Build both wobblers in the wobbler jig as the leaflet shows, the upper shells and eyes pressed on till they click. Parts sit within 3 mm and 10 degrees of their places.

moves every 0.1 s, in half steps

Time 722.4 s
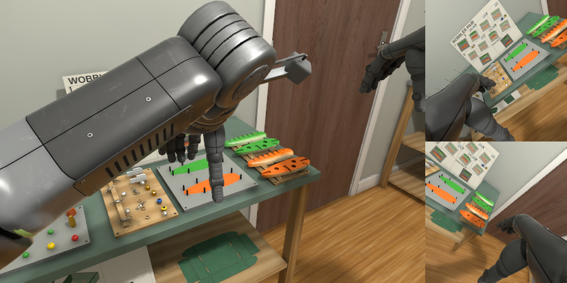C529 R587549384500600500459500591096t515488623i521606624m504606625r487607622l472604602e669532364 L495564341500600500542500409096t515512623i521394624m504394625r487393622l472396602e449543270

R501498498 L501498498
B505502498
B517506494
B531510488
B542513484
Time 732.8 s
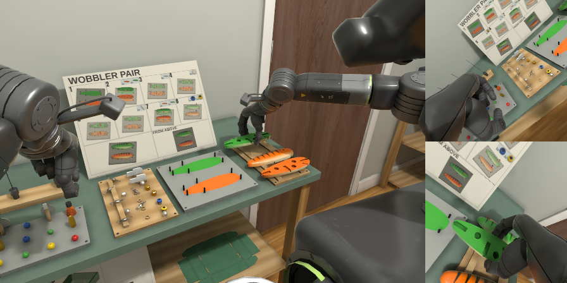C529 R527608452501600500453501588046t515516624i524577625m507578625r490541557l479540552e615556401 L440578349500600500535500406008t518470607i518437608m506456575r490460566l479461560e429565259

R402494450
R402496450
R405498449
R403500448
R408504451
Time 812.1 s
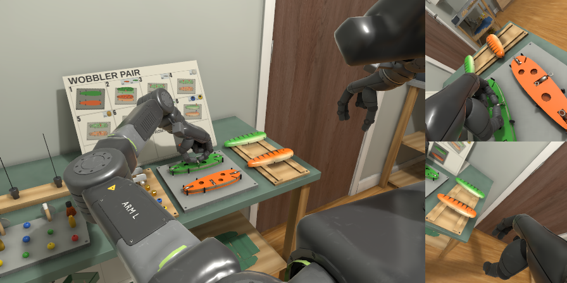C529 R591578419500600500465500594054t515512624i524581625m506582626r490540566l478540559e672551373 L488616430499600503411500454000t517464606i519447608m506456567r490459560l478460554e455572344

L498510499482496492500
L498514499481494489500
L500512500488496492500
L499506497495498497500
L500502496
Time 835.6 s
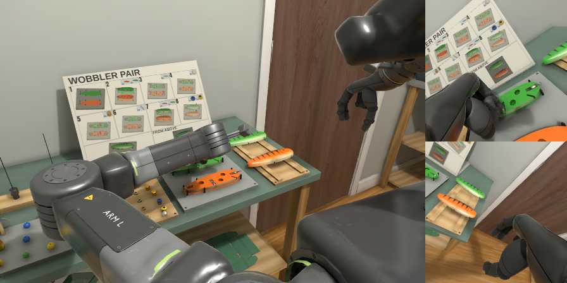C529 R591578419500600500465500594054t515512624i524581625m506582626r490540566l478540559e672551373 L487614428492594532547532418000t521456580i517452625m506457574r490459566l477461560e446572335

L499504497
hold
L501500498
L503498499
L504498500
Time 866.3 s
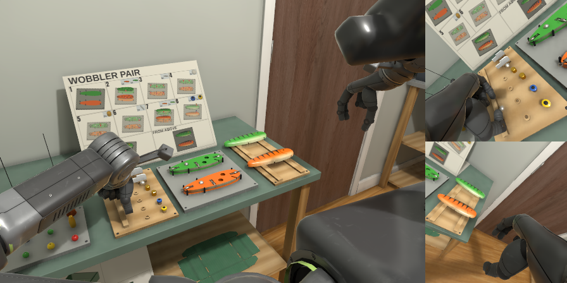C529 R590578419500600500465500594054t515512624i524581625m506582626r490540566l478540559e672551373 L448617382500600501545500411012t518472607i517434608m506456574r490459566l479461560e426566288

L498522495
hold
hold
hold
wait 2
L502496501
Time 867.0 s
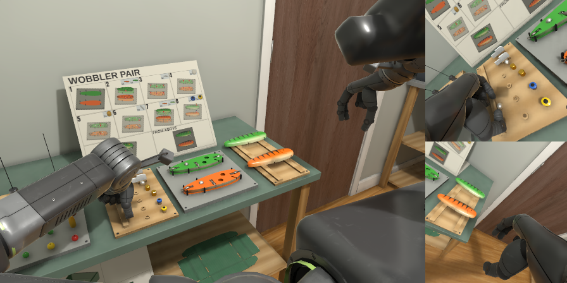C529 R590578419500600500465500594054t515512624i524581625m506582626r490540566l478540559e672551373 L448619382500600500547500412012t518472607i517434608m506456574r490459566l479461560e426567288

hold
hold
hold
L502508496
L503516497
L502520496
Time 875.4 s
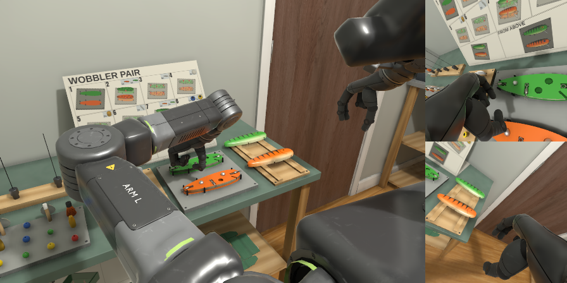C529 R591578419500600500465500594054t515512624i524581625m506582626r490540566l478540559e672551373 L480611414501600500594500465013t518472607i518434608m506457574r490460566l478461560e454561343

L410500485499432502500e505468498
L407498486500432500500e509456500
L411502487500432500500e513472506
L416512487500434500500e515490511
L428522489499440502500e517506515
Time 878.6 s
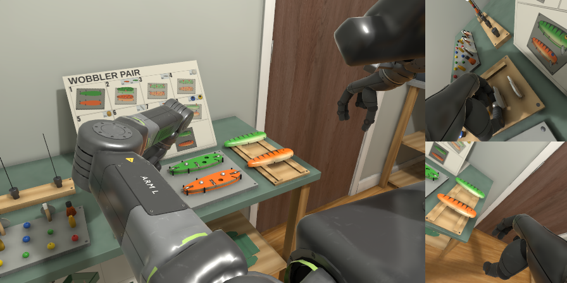C529 R591578419500600500465500594054t515512624i524581625m506582626r490540566l478540559e672551373 L452623410500600500588500547002t517466606i518442608m507456571r490460563l479461557e459560346

L499496497m500500498
L499486497
L499474497
L504460500500508500500
L513450506500518500500
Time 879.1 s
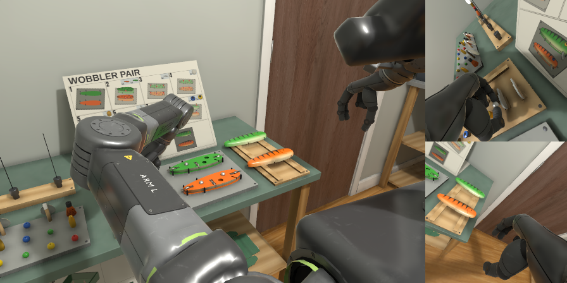C529 R591578419500600500465500594054t515512624i524581625m506582626r490540566l478540559e672551373 L452620410500600499588500547002t517466606i518442608m507456568r490459561l479460556e458558346

L531452519500528500500
L549460532500534500500e527472513
L562476542500536500500
L566486544502534501500
L567498545501534498500
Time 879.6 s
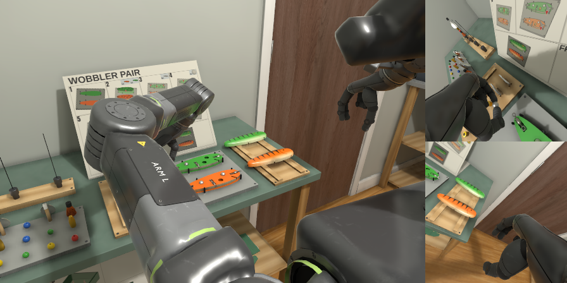C529 R591578419500600500465500594054t515512624i524581625m506582626r490540566l478540559e672551373 L463610418500600499598500521002t517466606i518442608m507456568r490459561l479460556e465552349

L567498545501536498500
L567498545502536501500
L567498545502534501500e547500522
L569500545501536498500e551500524
L567502545501536498500
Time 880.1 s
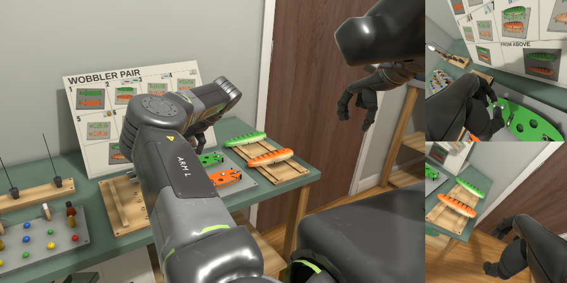C529 R591578419500600500465500594054t515512624i524581625m506582626r490540566l478540559e672551373 L483611431500600499599500486002t517466606i518442608m507456568r490459561l479460556e477553355

L561510539502534501500
L551520533502530501500
L531526519503522499500
L513524506501512498500
L501514498500506500500
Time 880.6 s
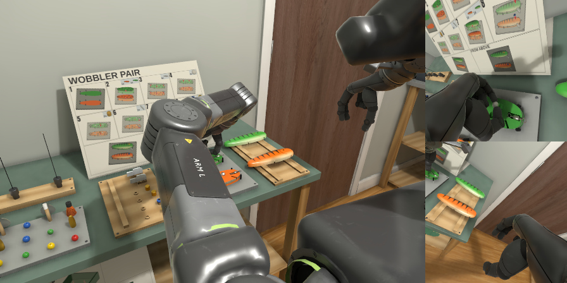C529 R591578419500600499465500594054t515512624i524581625m506582626r490540566l478540559e672551373 L494616439500600500593500464002t517466606i518442608m507456568r490459561l479460556e483557358

hold
L499498497
hold
hold
L499504497
L499510497
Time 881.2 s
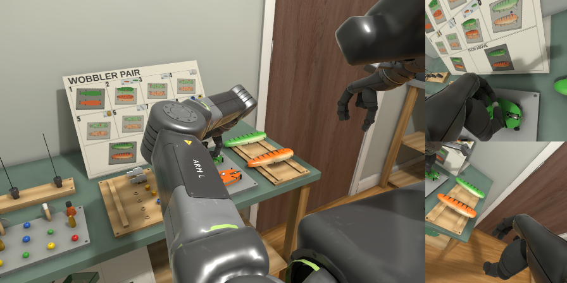C529 R591578419500600500465500594054t515512624i524581625m506582626r490540566l478540559e672551373 L494617439500600499593500463002t517466606i518442608m507456568r490459561l479460556e483557358

L499510497
L499504497
L499500497
hold
hold
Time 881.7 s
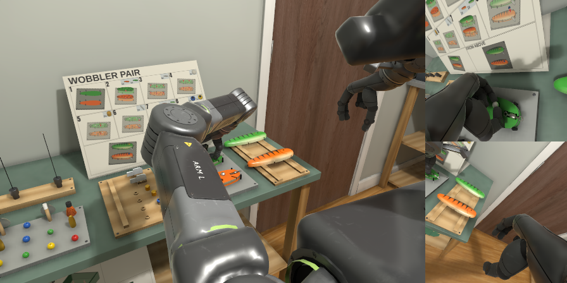C529 R591578419500600500465500594054t515512624i524581625m506582626r490540566l478540559e672551373 L494619439500600499593500463002t517466606i518442608m507456568r490459561l479460556e483558358

Li500501500
Lt500499500i500500501
L499498497t500501500i500499500
Lt500502500i500498500
Lt500503499i500497499
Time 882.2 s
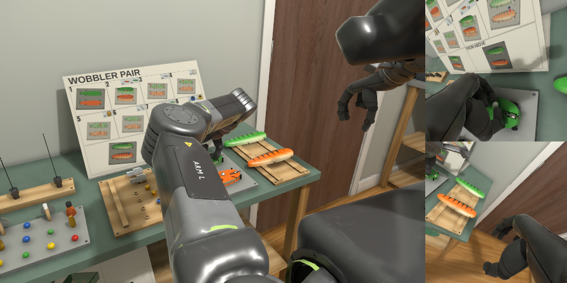C529 R591578419500600500465500594054t515512624i524581625m506582626r490540566l478540559e672551373 L494619439500600499593500463005t517468607i518441608m507456568r490459561l479460556e483558359

Lt500503500i499497500
Li499497500
L499498497
hold
Li500499500
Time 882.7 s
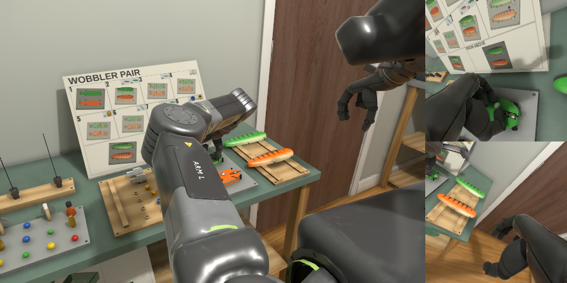C529 R591578419500600500465500594054t515512624i524581625m506582626r490540566l478540559e672551373 L494619439500600499593500463009t517470607i518438607m507456568r490459561l479460556e483559359

hold
hold
hold
hold
hold
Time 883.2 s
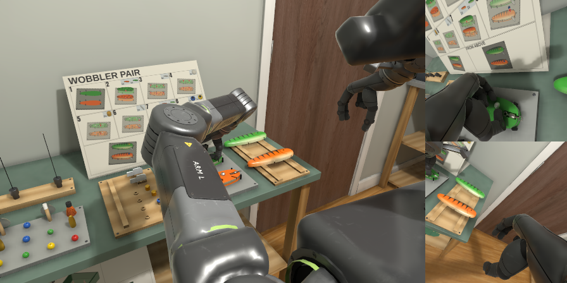C529 R591578419500600500465500594054t515512624i524581625m506582626r490540566l478540559e672551373 L494619439500600499593500463009t517470607i518437607m507456568r490459561l479460556e483559359

L499486497
L499474497
L499456497t500499500i500499500m500500502r500500502l500500501
L499446497m500500504r500501503l500500502e506470496
L499448497m500500504
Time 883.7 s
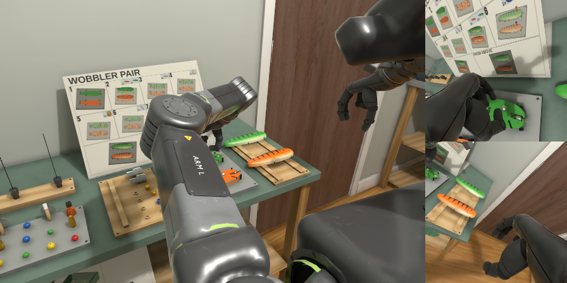C529 R591578419500600500465500594054t515512624i524581625m506582626r490540566l478540559e672551373 L494612439500600500593500463009t517470607i518437607m507457570r490459563l478460556e483554358

L499462497m500500503r500500502l500500502
L499480497m500500502r500500502
hold
Ll500501501
Lr500500501
hold
Lt500501501i499499502
Lt501507509i498491511
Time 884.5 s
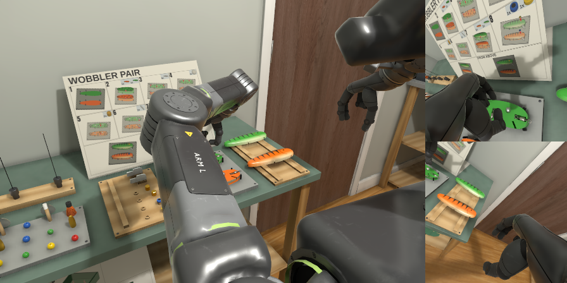C529 R591578419500600500465500594054t515512624i524581625m506582626r490540566l478540559e672551373 L494607439500600499593500463009t518470607i517435609m507457574r490460566l478461559e483552358

Lt501522517i497475517l501500500
Lt498535516i498466514
Lt499531509i500472506
Lt498521500i501484499
Lt498510497i500493498
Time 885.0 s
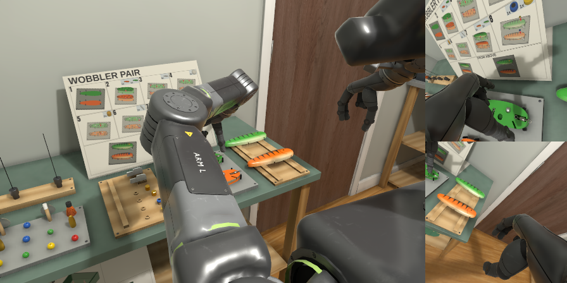C529 R591578419500600500465500594054t515512624i524581625m506582626r490540566l478540559e672551373 L494607439500600499593500463066t517508624i515398625m507457574r490460566l479461559e483552358

Li500497499
Lt499503499
hold
hold
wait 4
L493486490t500489502i500505502
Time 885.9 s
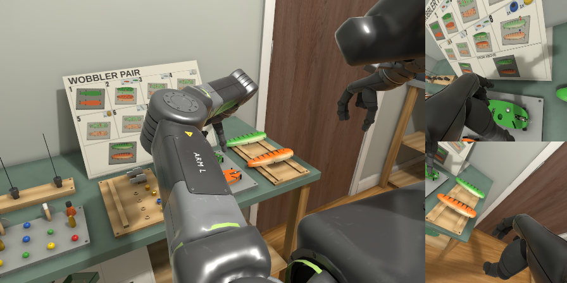C529 R591578419500600500465500594054t515512624i524581625m506582626r490540566l478540559e672551373 L494607439500600499593500463072t515513623i515395624m507457574r490460566l479461559e483552358

L483478479501498498500t500483502i500511502
L465478457503494499500t500484501i500511501
L449488439500492500500t500488500i500512500
L438494425500492500500t500489500i500510500e422478455
L433498420500492500500t500487500i500511500e421480448
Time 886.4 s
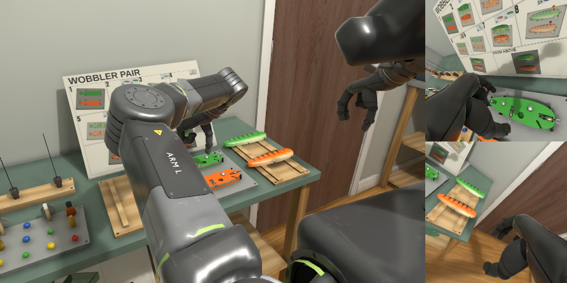C529 R591578419500600500465500594054t515512624i524581625m506582626r490540566l478540559e672551373 L484604428500600500594500467044t515492624i515411626m507457574r490460566l479461559e469547350

L432498418500490500500t500485500i500511500e421486441
L432500418498490499500i500511500e429490440
L432502418498490499500t500491500i500511500
L435508421498490499500t500492500i500512500
L442524431498492499500t500501500i500503500
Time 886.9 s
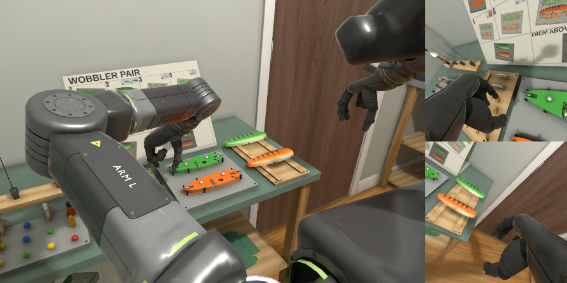C529 R591578419500600499465500594054t515512624i524581625m506582626r490540566l478540559e672551373 L467604407500600501597500475018t515476625i515428626m507457574r490460566l479461559e449545333

L456538448498492499500t500497499i500505499m500500498r500500498l500500499
L475542469t500497500i500505500m500500501r499500500l500500501
L491536487499496502500t500496499i500505499m499500500r500500499l500501500
L499520497t500497499i500504499m500500498r500500498l500500498
L501506498500500500500t500501500i500501500m500500501r500500501l501500500
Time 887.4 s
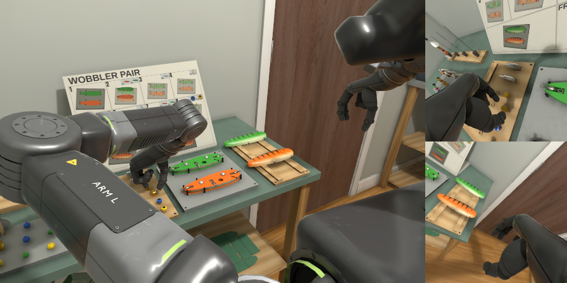C529 R591578419500600499465501594054t515512624i524581625m506582626r490540566l478540559e672551373 L461614400500600500598500480011t515472624i516435625m506457573r490460565l479461559e444549329

L501498498t500497500i500503500m500500499r500500499l501500500
Lm500500499r500500499l500500499
Lt500501500i500499500m500500501r500500501l500500501
L499502497t500501500
L501512498
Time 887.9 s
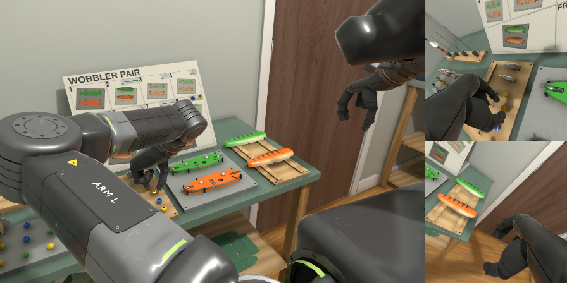C529 R591578419500600500465500594054t515512624i524581625m506582626r490540566l478540559e672551373 L461614400500600500598500479010t515471624i516436625m507457573r490460566l479461559e444550329

L501518498e502506505
L500518500e504502506
L498510499
hold
hold
Lt500498500i500502500
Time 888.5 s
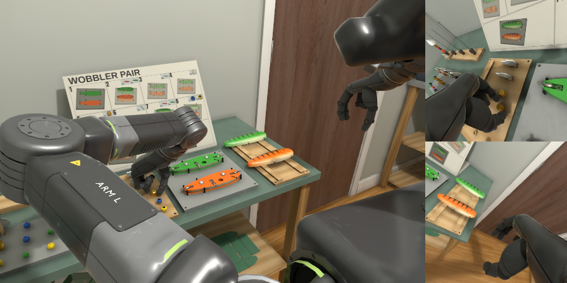C529 R591578419500600500465500594054t515512624i524581625m506582626r490540566l478540559e672551373 L461618400500600500598500479011t515471624i516435625m507457574r490460566l479461560e444550329

Lt500496500i500504500
hold
Lt500497500i500504500
Lt500497500i500504500
Li500504500
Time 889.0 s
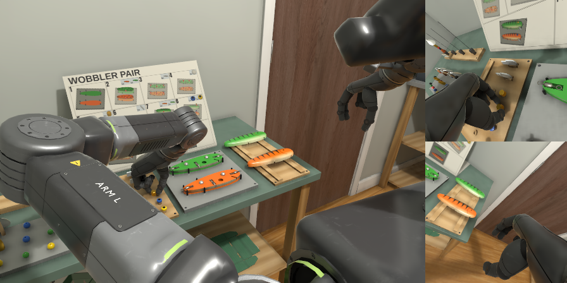C529 R591578419500600500465500594054t515512624i524581625m506582626r490540566l478540559e672551373 L461618400500600500598500479003t515467624i516440625m507457574r490460566l479461560e444550329

Lt499497500i500504500
Lt499500500i501502500
Lt500497499i500504498m500500498r500500498l500500498
Lm500500497r500500497
Lt501494499i500505499m500500497l500500497
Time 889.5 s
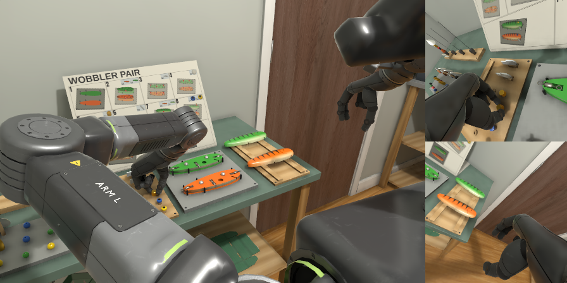C529 R591578419500600500465500594054t515512624i524581625m506582626r490540566l478540559e672551373 L461618400500600500598500479003t515467624i516442625m507457573r490460565l479461558e444550329

Li501504500m500500497r500500497
Lt501495499m500500497l501499498
Lr500499498
L499494497i500505498l500499499
L501482498
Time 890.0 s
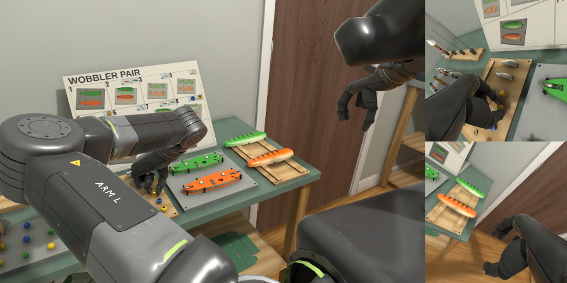C529 R591578419500600500465500594054t515512624i524581625m506582626r490540566l478540559e672551373 L461617400500600500598500479002t515466624i516442626m507457569r490459561l479460556e444550329

L507466499
L519452502
L540452508
L570464515
L590478520e553482551
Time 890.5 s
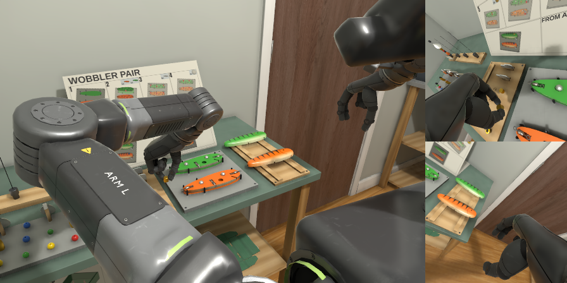C529 R590578419500600500465500594054t515512624i524581625m506582626r490540566l478540559e672551373 L472607402500600500598500479002t515466624i516442625m507457569r490459561l478460555e448546333

L597490523
L595496522
L596500521
L593502519
L585508517e569504545
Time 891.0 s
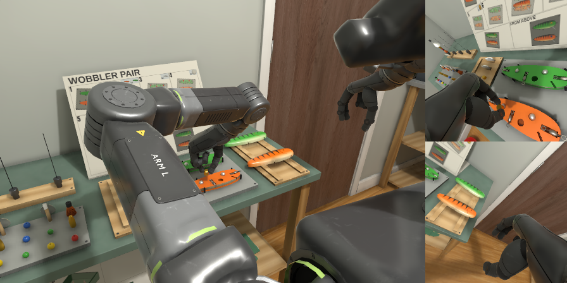C529 R591578419500600500465500594054t515512624i524581625m506582626r490540566l478540559e672552373 L495607408500600500598500479002t515466624i516442625m507457569r490459561l478460555e465546347

L567514513
L539520507
L514518502
L503508499
hold
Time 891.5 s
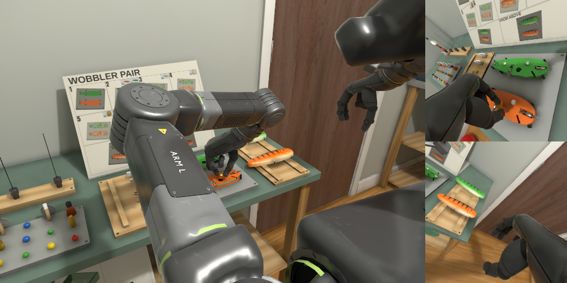C529 R590578419500600500465501594054t515512624i524581625m506582626r490540566l478540559e672551373 L505611410500600500598500479002t515466624i516442625m507457569r490459561l478460555e473548352

L499498497
hold
hold
hold
L496504498500500496500
L495512497500500491500
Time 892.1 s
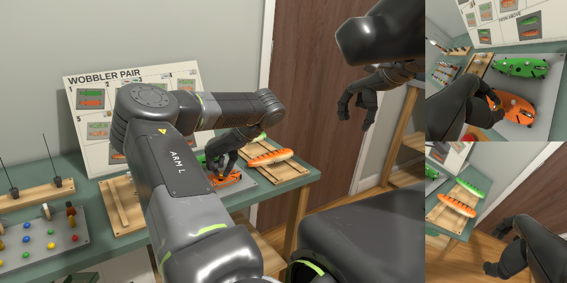C529 R591578419500600500465500594054t515512624i524581625m506582626r490540566l478540559e672551373 L505612410501600500598499479002t515466624i516442625m507457569r490459561l478460555e472548352

L495514497500500491500
L496510498
L499504497
hold
Lt502495499i501503499m500500499r500500499
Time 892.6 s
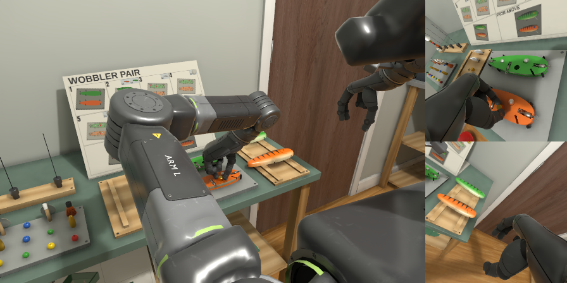C529 R591578419500600500465500594054t515512624i524581625m506582626r490540566l478540559e672551373 L504614410505600500598495479002t515466624i516442625m507457569r490459561l478460555e471550352

hold
hold
hold
hold
hold
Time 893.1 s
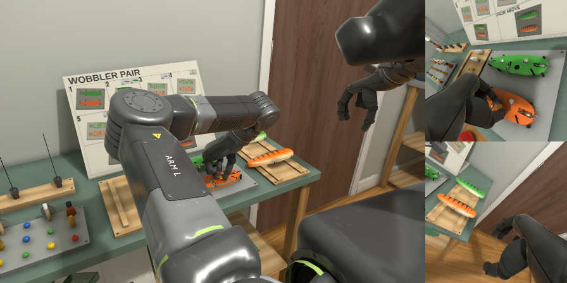C529 R591578419500600500465500594054t515512624i524581625m506582626r490540566l478540559e672551373 L504614410505600500598495479002t517466624i516442625m507456568r490459561l478460555e471550352

hold
hold
hold
hold
hold
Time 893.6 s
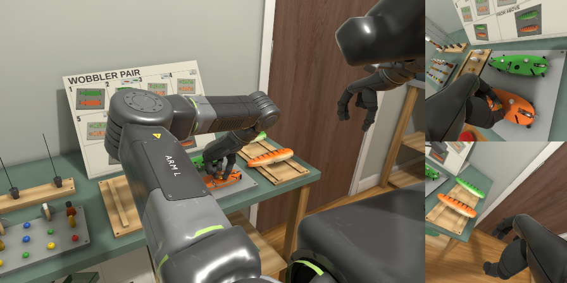C529 R591578419500600500465500594054t515512624i524581625m506582626r490540566l478540559e672551373 L504614410505600500598495479002t517466624i516442625m507456568r490459561l478460555e471550352

hold
hold
hold
hold
hold
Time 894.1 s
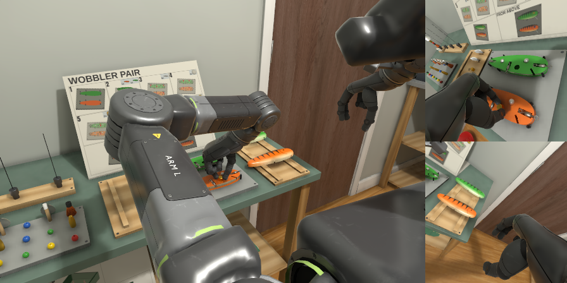C529 R591578419500600500465500594054t515512624i524581625m506582626r490540566l478540559e672551373 L504614410505600500598495479002t517466624i516442625m507456568r490459561l478460555e471550352

hold
hold
hold
L500498500502500496500
L500496500501500494500t500495498i500503499
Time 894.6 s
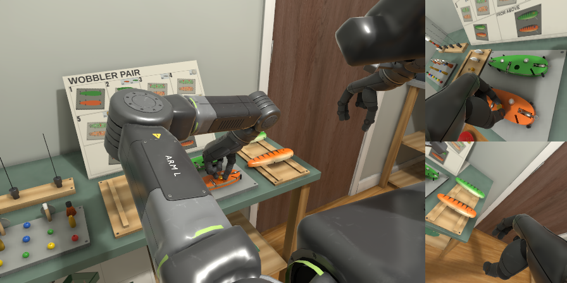C529 R591578419500600500465500594054t515512624i524581625m506582626r490540566l478540559e672551373 L504614410506600500598494479002t517466624i516442625m507456568r490459561l478460555e470550352

L498498499499500493500
L499500497
L499500497499500497500
L499500497501500498500
hold
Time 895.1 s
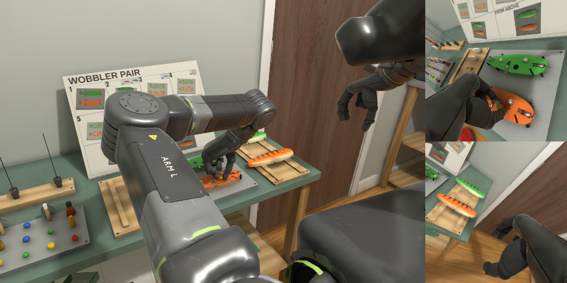C529 R591578419500600500465500594054t515512624i524581625m506582626r490540566l478540559e672551373 L505614411509600499597491480002t516466624i516442625m507456568r490459561l478460555e469550351

hold
hold
hold
hold
hold
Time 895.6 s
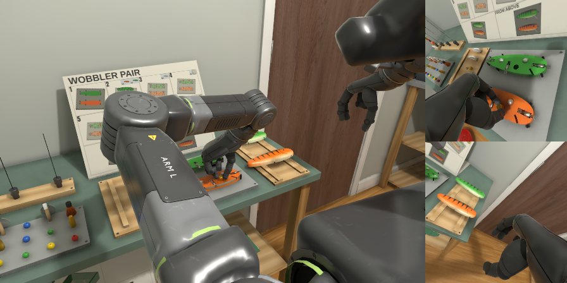C529 R591578419500600500465500594054t515512624i524581625m506582626r490540566l478540559e672551373 L505614411510600500597491480002t516466624i516442625m507456568r490459561l478460555e469550351

hold
hold
L500498496503500497500
L500496496506500496500
L500498496508500497500
